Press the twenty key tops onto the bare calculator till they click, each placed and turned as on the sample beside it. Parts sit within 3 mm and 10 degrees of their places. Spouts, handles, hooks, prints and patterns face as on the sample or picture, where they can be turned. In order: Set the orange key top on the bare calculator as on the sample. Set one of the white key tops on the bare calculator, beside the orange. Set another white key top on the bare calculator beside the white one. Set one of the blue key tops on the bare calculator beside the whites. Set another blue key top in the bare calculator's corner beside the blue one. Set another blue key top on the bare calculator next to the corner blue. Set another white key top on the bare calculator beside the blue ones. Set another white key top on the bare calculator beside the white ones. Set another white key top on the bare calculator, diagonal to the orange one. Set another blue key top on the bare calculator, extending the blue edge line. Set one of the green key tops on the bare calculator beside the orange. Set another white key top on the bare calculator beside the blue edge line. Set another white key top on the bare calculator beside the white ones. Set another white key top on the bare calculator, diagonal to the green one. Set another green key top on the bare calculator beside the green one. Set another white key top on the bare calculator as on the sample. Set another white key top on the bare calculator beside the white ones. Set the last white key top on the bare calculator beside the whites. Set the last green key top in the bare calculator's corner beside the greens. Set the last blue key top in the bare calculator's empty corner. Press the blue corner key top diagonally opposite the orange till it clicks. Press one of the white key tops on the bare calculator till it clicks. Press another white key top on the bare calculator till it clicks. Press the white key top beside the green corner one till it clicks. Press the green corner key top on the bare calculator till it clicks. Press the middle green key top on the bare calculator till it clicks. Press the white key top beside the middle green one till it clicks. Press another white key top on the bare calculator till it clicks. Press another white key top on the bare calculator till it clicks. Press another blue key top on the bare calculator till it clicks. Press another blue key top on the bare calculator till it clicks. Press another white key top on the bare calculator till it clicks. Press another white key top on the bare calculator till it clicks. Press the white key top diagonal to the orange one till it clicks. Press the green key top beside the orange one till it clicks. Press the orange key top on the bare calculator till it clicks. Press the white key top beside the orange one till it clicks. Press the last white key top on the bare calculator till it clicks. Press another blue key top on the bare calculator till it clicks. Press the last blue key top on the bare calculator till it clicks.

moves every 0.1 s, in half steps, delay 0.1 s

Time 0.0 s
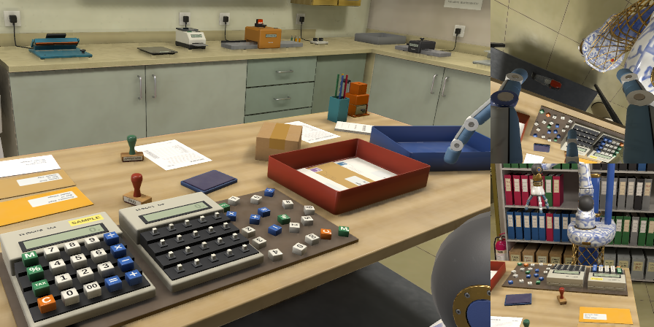C521 R593553394501600499413500451142t500418647i571541647m429541647e561465324

hold
R490500498500502500500t500506500i495497500m505497500
R476500495500504500500t500512500i490494500m510494500
R449500490500506500500t500511500i490494500m510494500
R420502486500512500500t500509499i491495499m509495499
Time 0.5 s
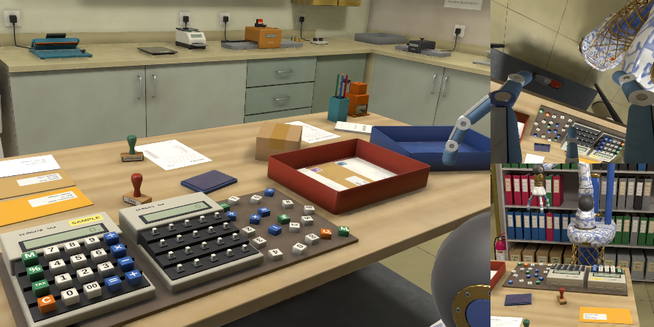C521 R589554393501600499412501453129t500427647i563536647m437536647e563466321

R399504481500516500500t500506500i491495500m509495500
R384504478499518501500t500505500i490495500m510495500
R379506478500518503500t500506500i490494500m510494500
R379508478500518503500t500507500i490494500m510494500
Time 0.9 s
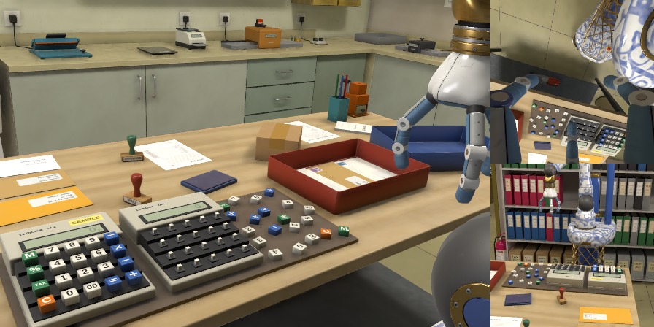C521 R566554390502600500407502464106t500436647i552530647m448530647e568467313

R379508478497518503500t500508500i490494500m510494500
R379510478497518503500t500508500i490494500m510494500
R377510479499518504500t500508500i490494500m510494500
R379510478499518504500t500508500i490494500m510494500
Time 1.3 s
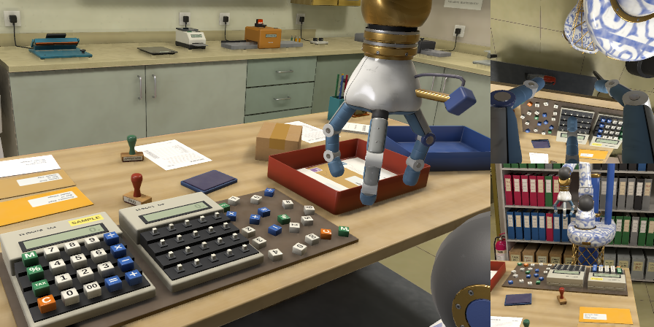C521 R543556386502600500403502476084t500444647i541524647m459524647e565466313

R376512478500518503500t500508500i489494500m511494500
R377512479500518503500t500511500i489494500m511494500
R377512479499518504500t500512500i489494500m511494500
R377514479499518504500t500512500i495497500m505497500
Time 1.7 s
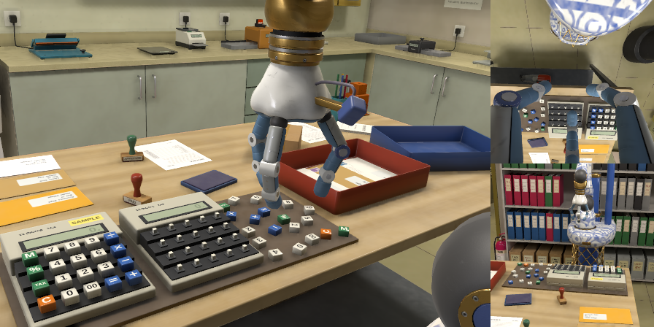C521 R513559381502600500400502491054t500457647i527516647m473516647e557465319

R377514479499518501500t500512500i495497500m505497500
R377514479499518501500t500513500
R377514479500518503500t500502499i495497498m505497498
R377514479499518504500t500504498i492495497m508495497
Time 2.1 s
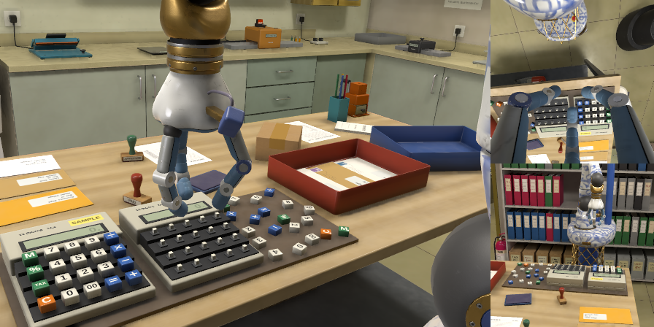C521 R486562377502600500400502505034t500473647i521512647m479512647e543466328

R377516479499518504500t500501500i499499500m501499500
R377516479500518503500t500506499i497498499m503498499
R383516479500516503500t500507499i495497498m505497498
R390516481500516503500t500501501i503502501m497502501e419534511
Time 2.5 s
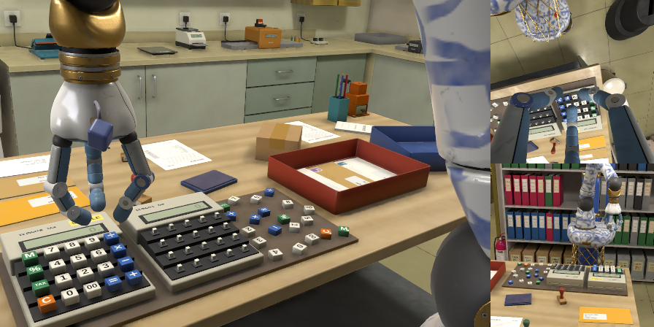C521 R459565373501600500402501518025t500476646i516509645m484509645e526470335

R411512485500514503500t500499501
R444508490499508501500t500498501
R472504497500504503500
R489502500
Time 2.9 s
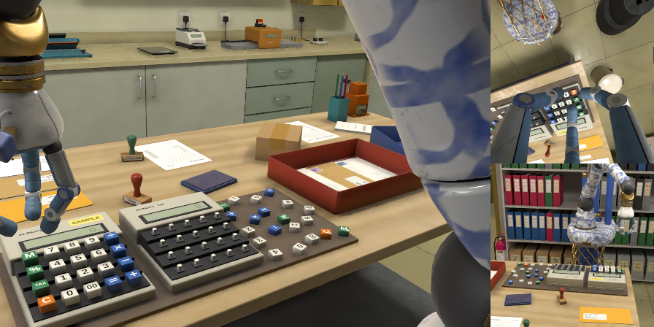C521 R443567371501600499404501527029t500477646i519511646m481511646e512476337

hold
R500500500500500500500
hold
hold
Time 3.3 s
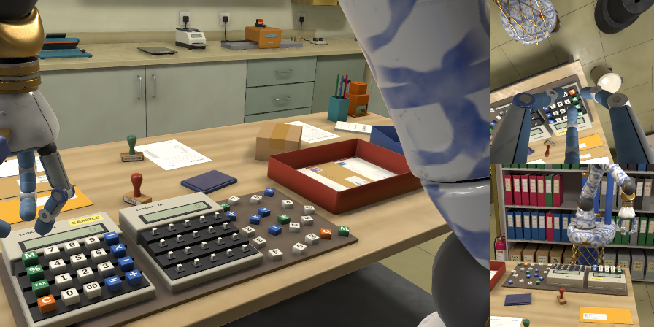C521 R442567370500600500404500527030t500477646i520511646m480511646e511477337

B503498500
B509493500
B517486500
R501500504 B526480500
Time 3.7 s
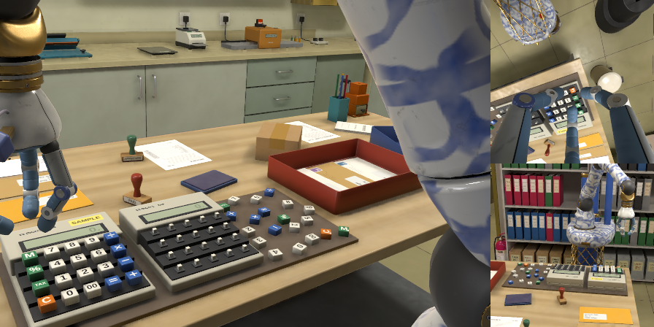C521 R443567373500600500404500527030t500477646i520511646m480511646e511477339

B533475500
B537471500
B538469500
B539469500
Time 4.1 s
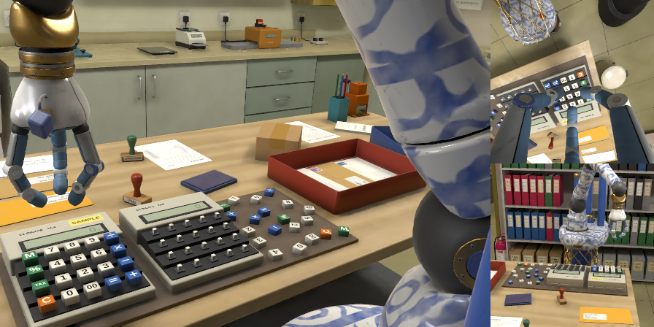C521 R446567392500600500404500527030t500477646i520511646m480511646e514477356

B538471500
B534474500
B528478500
B520484500
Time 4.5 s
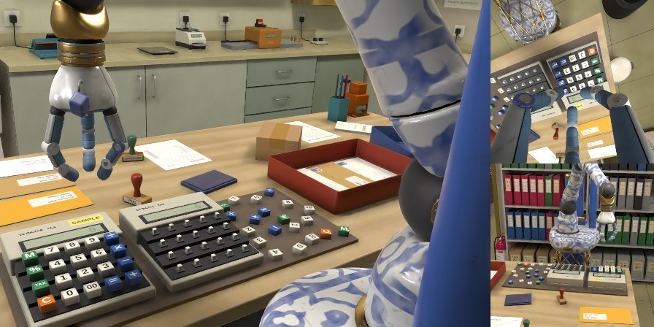C521 R449567412500600500404500527030t500477646i520511646m480511646e517477377

B512491500
hold
hold
hold
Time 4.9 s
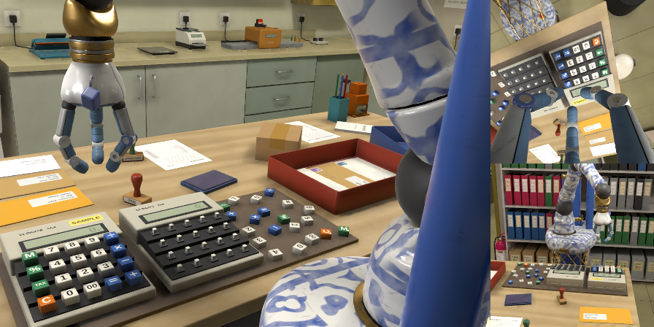C521 R449567418500600500404500527030t500477646i520511646m480511646e518477384

hold
R510498504500498500500i501500500m499500500
R522496509500494500500
R543500519500486500500
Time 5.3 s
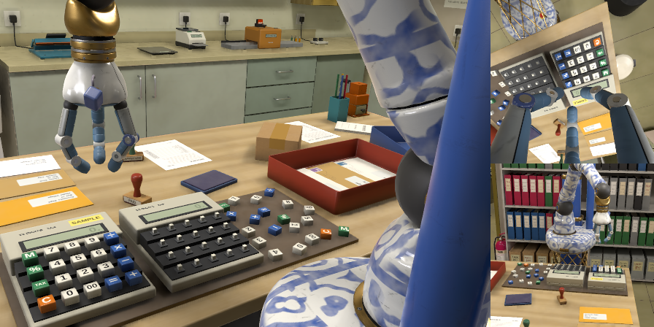C521 R451567418500600500403500526031t500477646i520512647m480512647e519476384

R563508531500480500500
R584518541500474500500
R601528547500470500500
R611536552501466499500
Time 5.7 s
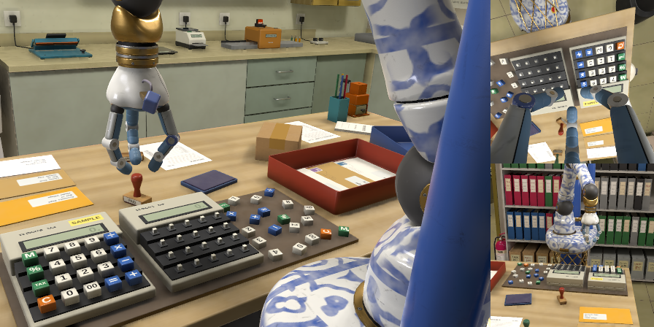C521 R466570425500600500400500509031t500477646i521512647m479512647e527473385

R613542555501464499500
R613548555501466499500
R615556553501466499500
R615560553501464499500
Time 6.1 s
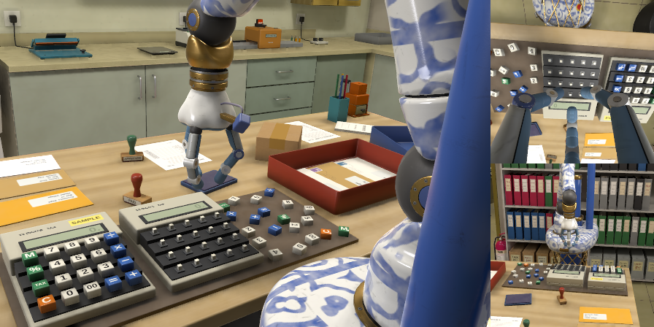C521 R492580436500600500401500483031t500477646i521511647m479512647e536470387

R613562555501464499500
R613562555501464499500
R615562553501464499500
R613558555501466499500
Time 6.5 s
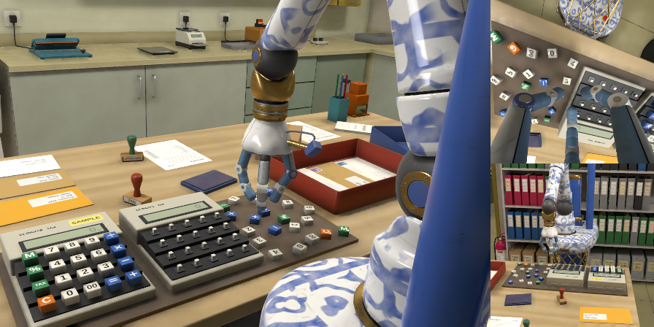C521 R514593446500600499409500460031t500477646i521511647m479512647e540472396

R609552553501466499500
R597544546501468499500
R583538540503474500500e526522547
R560532531503482500500
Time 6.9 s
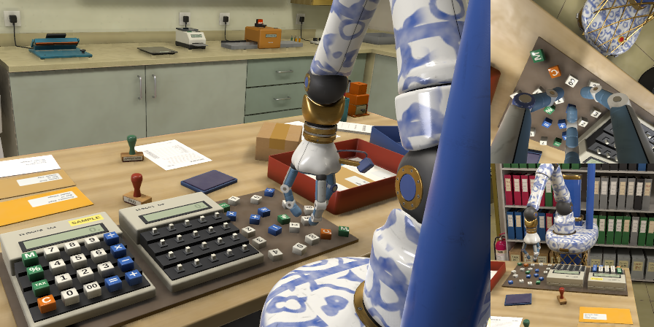C521 R541605458500600499423499436031t500477646i521511647m479512647e547476409

R538524519501488499500
R520514509
R508508503501498499500
R501504501
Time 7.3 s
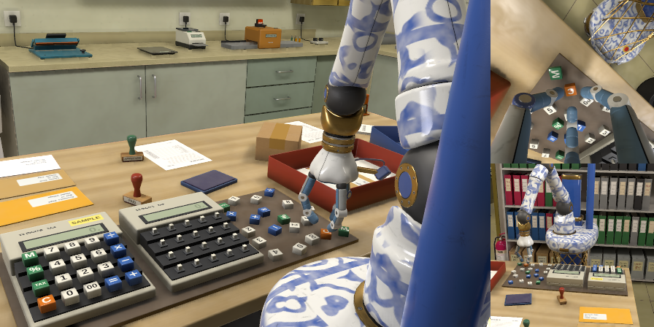C521 R548610461500600500428499430031t500477646i521511647m479512647e551480415

hold
hold
hold
R500508500500498500500
R500518500
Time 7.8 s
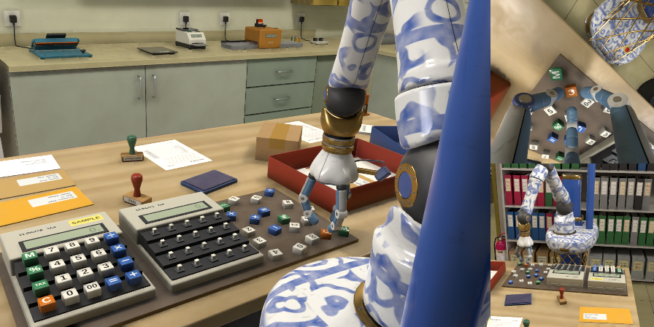C521 R548610461500600500429500430031t500477646i521511647m479512647e551480416

R500520500
R500516500t500502500i498499500m502499500
R500512500t500505500i496498500m504498500
R500510500i496498500m504498500
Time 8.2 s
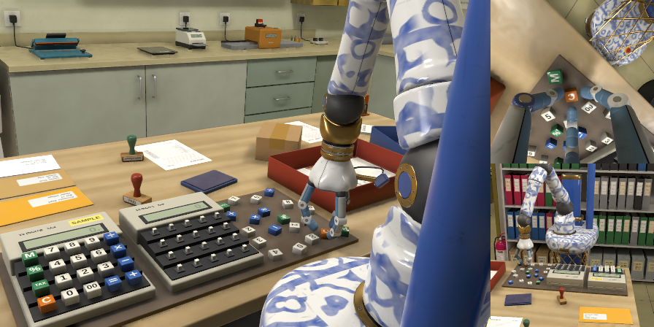C521 R548614461500600500429500429030t500477646i520511647m480511647e551482419

Rt500505500i496498500m504498500
Rt500501499i498499499m501499499
Rt500503498i495497497m505497497
Rt500506497i491494495m509495495
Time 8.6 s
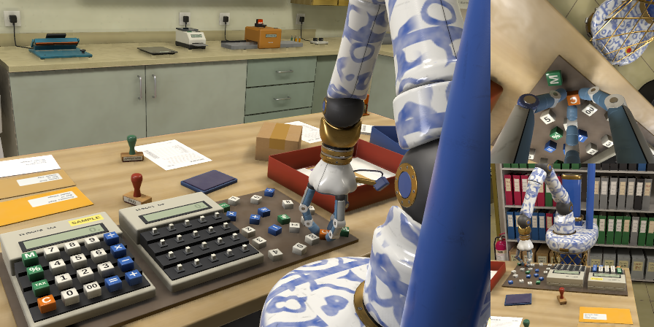C521 R548616461500600500429500429023t500481647i517510647m483510647e551483420

R499496499t500507497m508496496
R492482494500504500500t500505498i494496497m505497498
R479466487500508500500
R461450474500514500500
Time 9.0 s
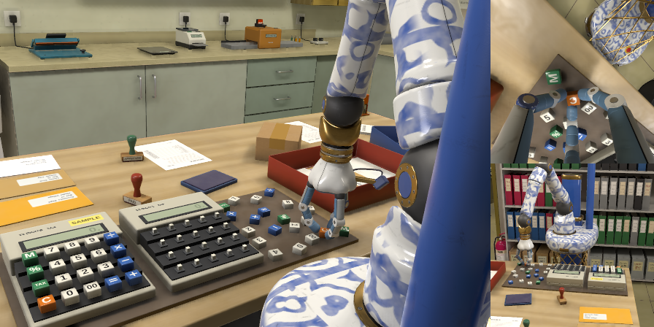C521 R547614461500600500428500430021t500482646i516509646m485509645e550482418

R443444461500522500500
R422458448497530500500
R406480437497536500500t500506497i493495496m507496497
R397494433499538501500t500507497i492494496m508496496
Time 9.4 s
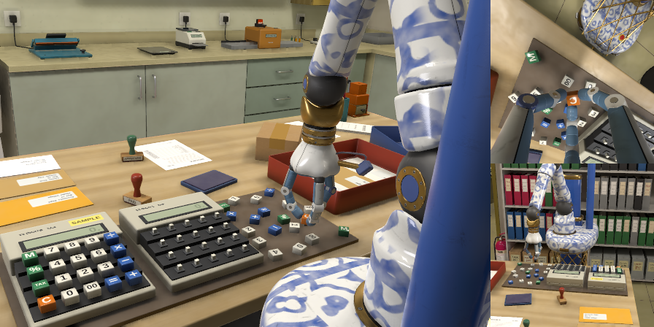C521 R535604453500600500418500443021t500482646i516509646m484509646e545475406

R394498430499540501500t500508497m508495496
R395500429497542500500i492493496
R394500430499540501500
R395500431499540501500
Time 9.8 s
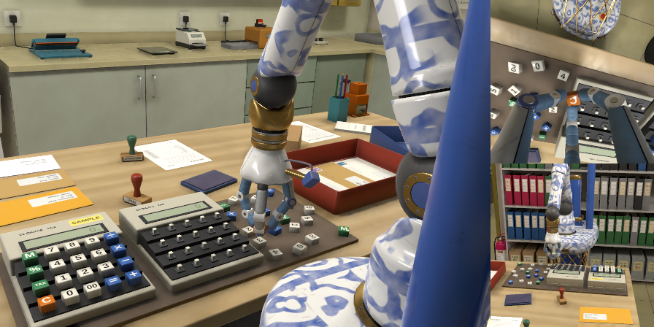C521 R511603438501600500405501470020t500482646i516509646m485509645e534474397

R398498431499540501500e448508461
R409500440499536501500e453510462
R423500449499530501500
R446500464499522501500
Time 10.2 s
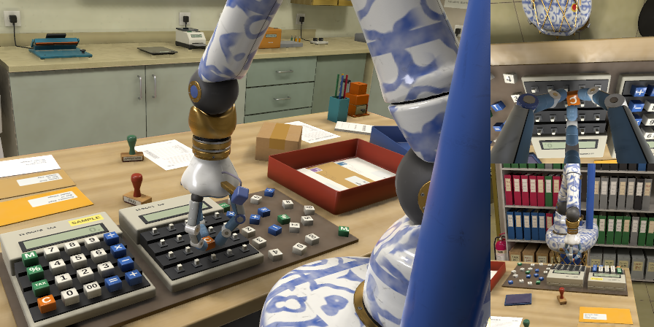C521 R489603424501600500400501499020t500482646i516509646m485508645e523475388

R464500477499514501500
R482506487t500506497i493494496m505497498
R493510496500502500500t500505498i495495498m504498499
hold
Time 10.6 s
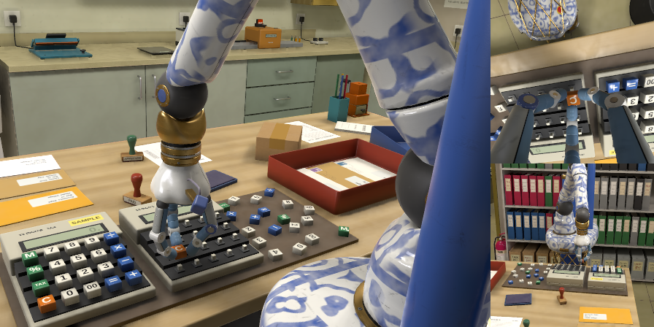C521 R480603418500600500401500510020t500482646i516509646m485508645e519477385

Ri495495497m504497498
Ri494495497
hold
R501502501
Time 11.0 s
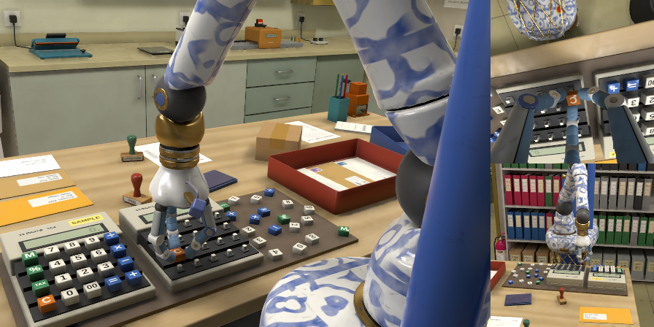C521 R480604418500600500401500511021t500482646i517509646m485509646e518477385

R504510501
R506516503500498500500
R503518503
R501516501t500504498i496496498m503498499
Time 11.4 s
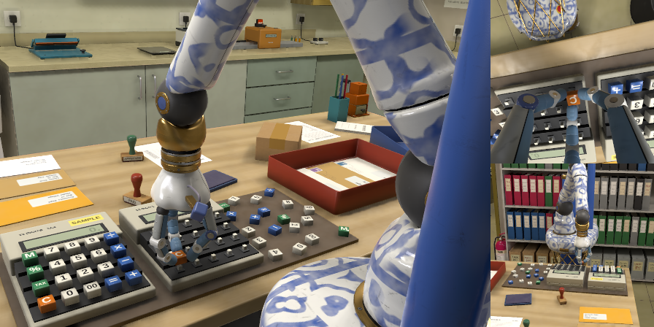C521 R480606418500600500401500511021t500481646i517509646m485509646e517478386

R501512501t500501499i499499499m501499499
R500508500t500501500i499500500m500500499
Rt500501500i499500500m501500500
R500500500t500501500m501500500
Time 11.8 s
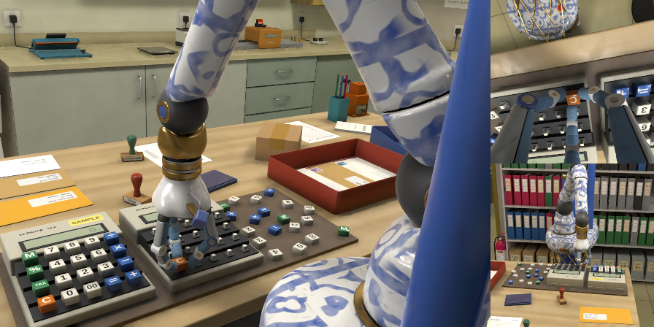C521 R481609419500600500400500510022t500481646i518509646m484509646e515479388

Rm501500500
hold
Rt500498500i501500500m498501500
Rt500497499i503501499m496501499
R500498500t500496499m497501500
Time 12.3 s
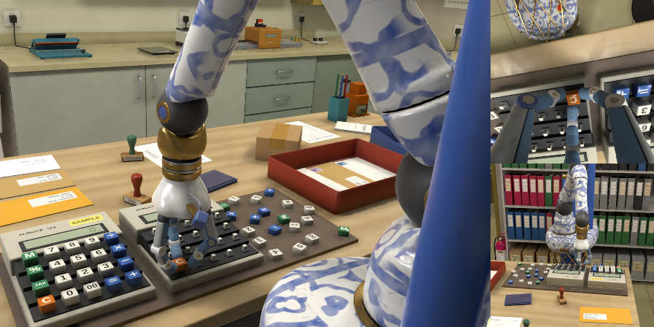C521 R481609419500600500401500510024t500480646i518510647m484510646e515479388

Rt500498500
R500498500
R500496500t500501500
R500496500t500501500
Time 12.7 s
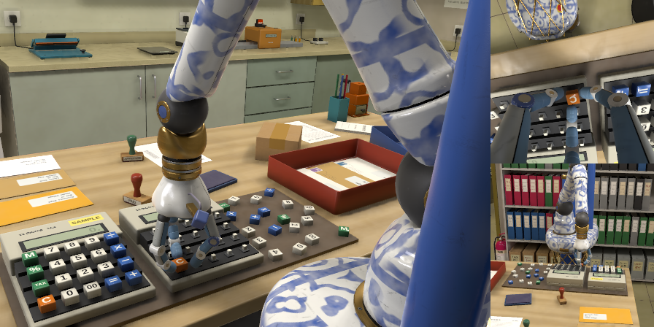C521 R481609419500600500401500510029t500477646i520511646m481510646e515479388

R500492500m499501500
R503488500t500499501i500501501
R513482507500506500500m499501501
R527480516500512500500
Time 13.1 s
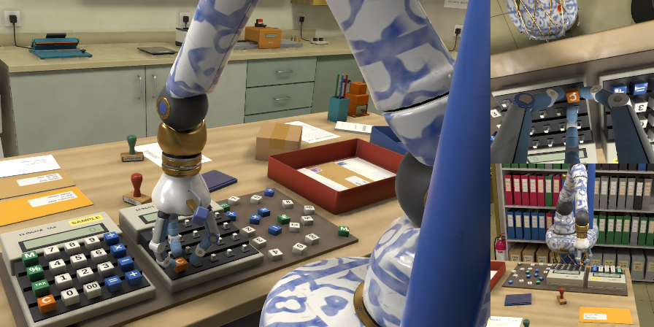C521 R481607419500600500401500510030t500477646i521511646m480511646e517478387

R552484528500524500500
R574488540500536500500
R594494551500546500500
R606498559501550499500
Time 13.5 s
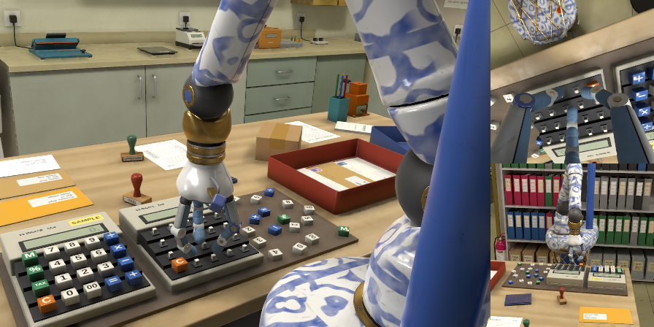C521 R492603424500600500404500528031t500476647i521512647m480512647e523475388

R611502560501552499500
R609504559499554499500
R605510557499550499500
R594518551501544499500
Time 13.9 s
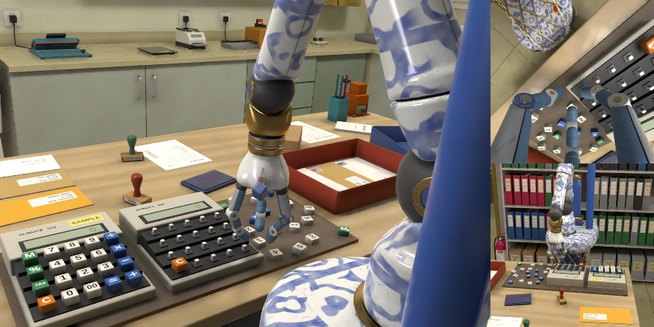C521 R516604437500600500422500563031t500476647i521512647m480512647e531474394

R571524540501534499500
R549528525501524499500e495518535
R527524513501512499500
R508514506
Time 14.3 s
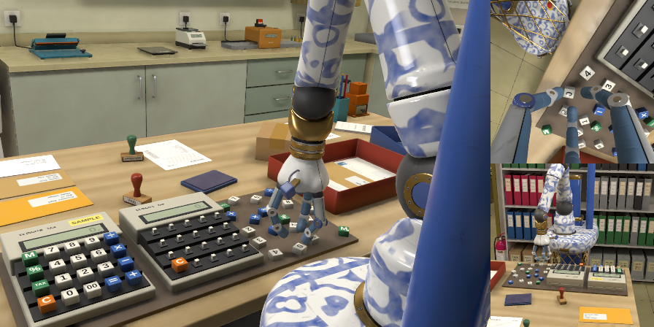C521 R532609445499600500442500581031t500476647i521512647m480512647e534477403

hold
R500502500
hold
hold
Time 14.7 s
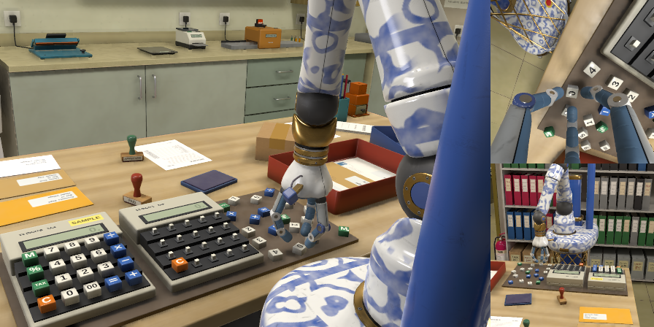C521 R533611446500600500443500582031t500476647i521512647m480512647e533478405

R500508500
R499518501500498500500
R499522501
R500518500t500503500i498499500m503498500
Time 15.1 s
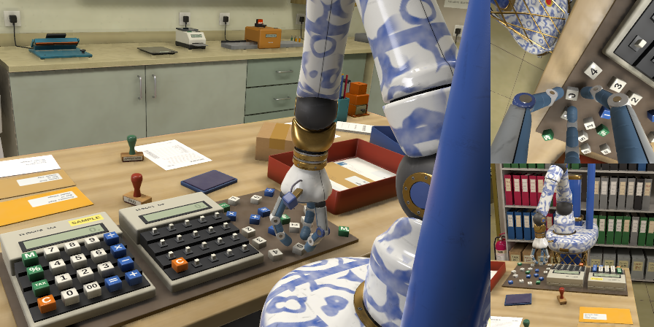C521 R533613446500600500442500582031t500476647i521512647m480512647e533479406

R500512500t500506500i496498500m505497500
R500508500i496498500
R500504500t500505500i496498500m504498500
Rt500502499i498499499m502499499
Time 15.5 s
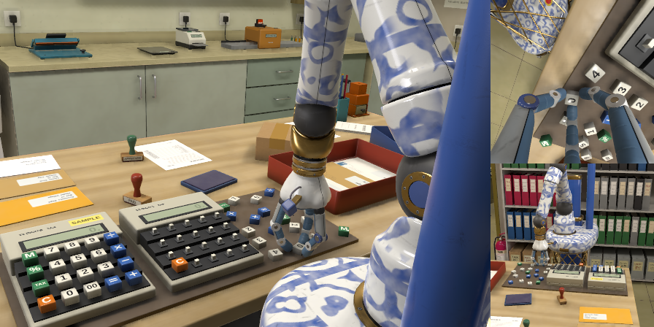C521 R533616446500600500442500582023t500481647i518510647m484509647e532481409

Rt500505498i494496497m506497497
Rt500508496i490494495m510495495
Rt500509496i489493495m511494495
R497494497
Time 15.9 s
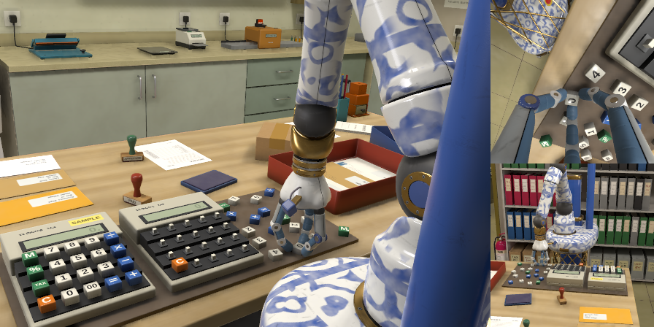C521 R533616446500600500442500582020t500483646i517510646m486508646e532481409

R492486494500502500500t500505497i493495496m506497497
R472474485500506500500m505497497
R451464475500512500500
R426462460500518500500t500506498
